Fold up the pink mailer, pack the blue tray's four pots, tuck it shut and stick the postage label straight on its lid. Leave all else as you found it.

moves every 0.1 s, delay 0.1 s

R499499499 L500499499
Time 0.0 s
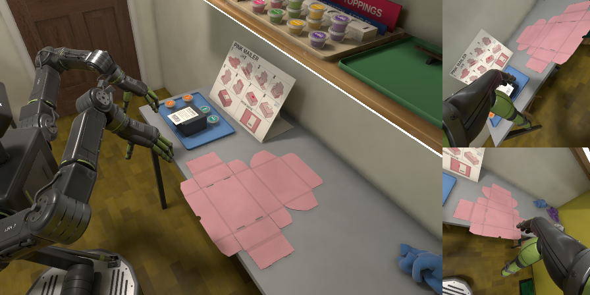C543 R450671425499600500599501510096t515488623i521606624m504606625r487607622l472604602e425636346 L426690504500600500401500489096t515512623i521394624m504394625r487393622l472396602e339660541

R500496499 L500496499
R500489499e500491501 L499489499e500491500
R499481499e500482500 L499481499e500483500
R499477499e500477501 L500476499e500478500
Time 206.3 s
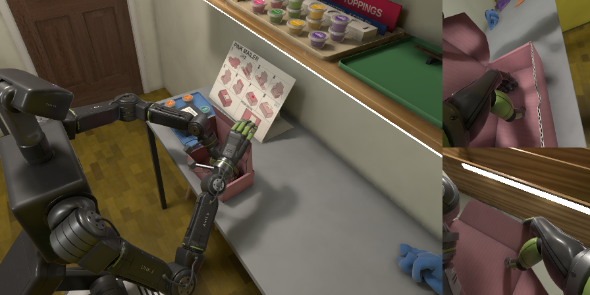C543 R520689468550526583514404523065t516507624i521591624m504585625r487586621l473588609e472730360 L503740468501600500413501549051t515484624i521415625m504420625r487419621l473417609e413690508

R503531496512501493500i499491502
R504533498505501498500i498487502 Lt500501500
R501522498500501501500t500500499i499489501 Li500507500
R494500491t500499499 Lt500499500
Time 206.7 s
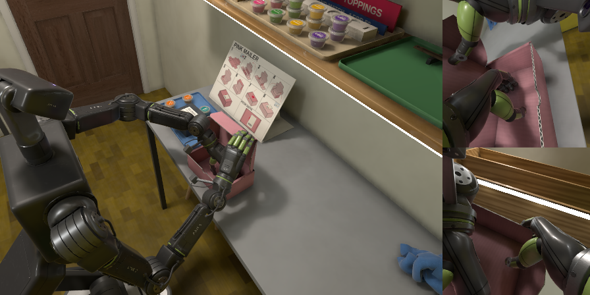C543 R519699467552511585505401510063t515509625i521587626m505587625r487586622l473588609e451741368 L503740468501600500413500549052t516485624i521415625m504420625r487419621l473417609e413690508

R488484483499500501500i499492500
R481479473m499499500
R477479468499500501500
R482471477493500505500i500499499
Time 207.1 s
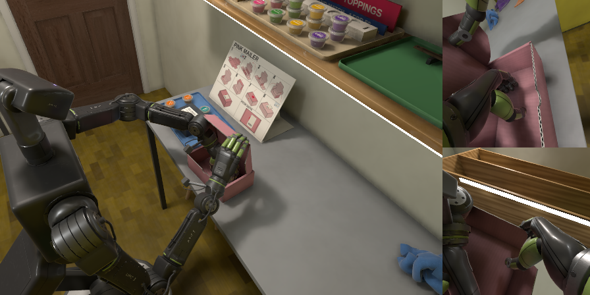C543 R512691456552513584507401511059t515508624i520580626m504585625r487586622l473588609e451742355 L503740468501600500413500549052t516485624i521415625m504420625r487419621l473417609e413690509

R491461489487501509500i500501499
R501458501482502513500i500505500
R507459509479503515500e572439508
R509462509477502516500i501504500e558439523
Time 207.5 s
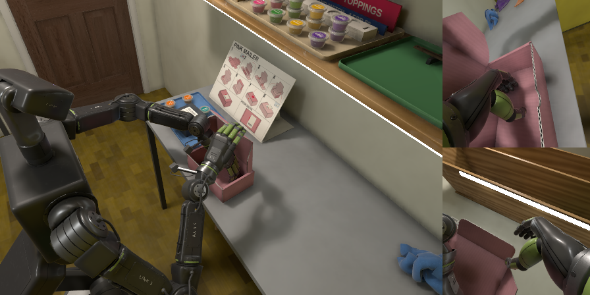C543 R511677454550538577522408531061t515508624i520583625m504585625r487586622l473588609e474728346 L503740468501600500413500549052t516485624i521416625m504421625r487419621l473417609e413690509

R508467507475500517500e548435526 Lt499499501
R507486492477499517500e531448506
R505511476483496516500 Lt499500500
R505527468487495516500 Li499505501
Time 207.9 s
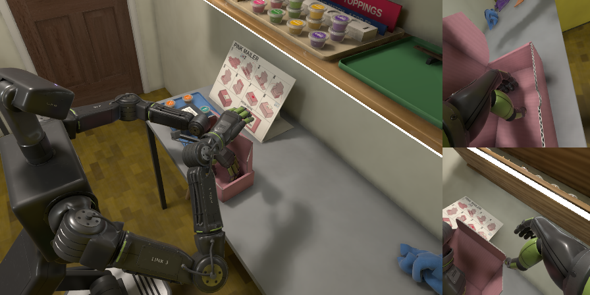C543 R513670452536573558542432560062t515508624i521585625m504585625r488586622l473588609e494702353 L503740468500600500413500549051t516485624i522416625m504420625r487419621l473417609e413690508

R505531466488495515500
R504532467489495514500
R504533468489496514500 Lt500501500i500504500
R504533468488496515500 Lm500499500
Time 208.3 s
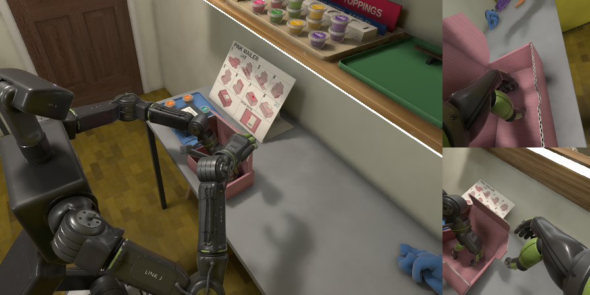C543 R515687434512589544551457575062t515508624i521585625m504585625r487586622l473588609e492699334 L503740468501600500413501549051t515485624i521416625m504421625r487419621l473417609e413690509

R504533469488495514500
R503523479492497510500
R501509492
hold
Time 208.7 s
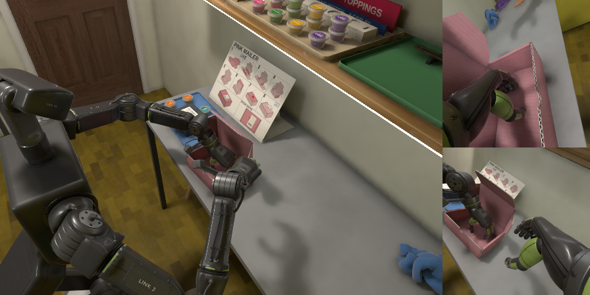C543 R516697424496594533553474581062t515508624i521585625m504585625r487586622l473588609e489698326 L503740468500600500413500549051t515485624i521416625m504421625r487419621l473417609e413690509

hold
hold
R502497503502496498500t500499500i500502500m500502500r500502500l500501500 L492505502
R503495506504493495500t500497500i500503500m500503500r500503500l501500500 L489495501502499504500m500499501l500499500
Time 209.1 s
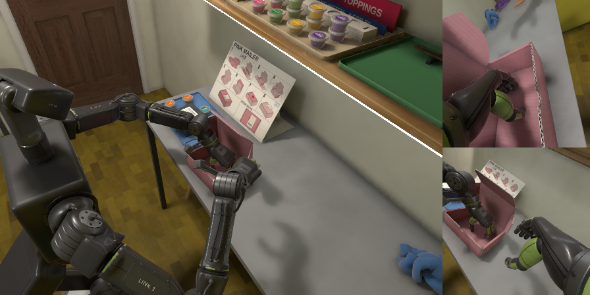C543 R516697424496594533552473581062t515508624i521585625m504585625r487586622l473588609e489698326 L503740468500600500413500549052t515485624i521415625m504420625r487419621l473417609e413690508

R503495507505492494500 L488483498t500503500i500503500m500498500r500498500l500498501e497486507
R502494506506492494500l500501500 L486470496501499501500t500505500i500498500m500496500r500497500l500497500
R502493504506492495500l500501500 L482461494l500498500
R502494505505492495500l499502500 L477457493t500505500i500495500m500495500r500496500l500496500
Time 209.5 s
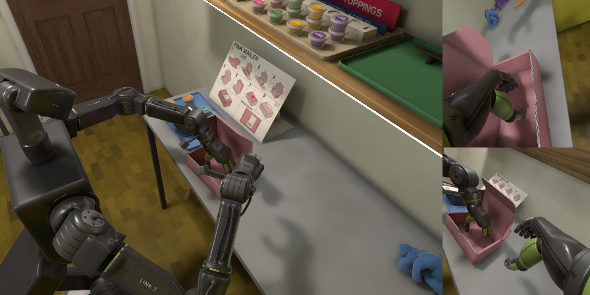C543 R518695427499591541539463584068t515505624i521588625m504588625r487589622l473589609e489699326 L497732467497600502412497548057t515489624i521417625m504417625r487416621l473415609e411685512

R503495506505492494500 L472457499500498500500t500506500i500494500m500494500r500494500l500494499
R504495506506492494500 L467460507500497500500
R503494506506492495500 L460467519500494500500
R503494506505492495500 L454474530500490500500l500499500e454485524
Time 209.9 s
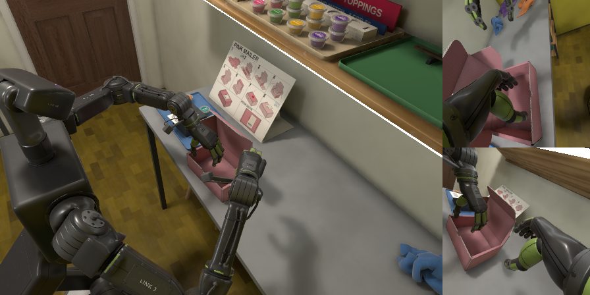C543 R520693430501588548525453585068t515505624i521588625m504588625r487589622l473589609e488701328 L485714468498600502411497545069t515495624i521411625m504411625r487411622l473409608e404677518

R503495506505492495500 L452478535500489500500
R503495506505491494500 L453481537499489501500
R503495505505492494500 L456485541499489501500
R504495505505492495500 L459489546500488500500
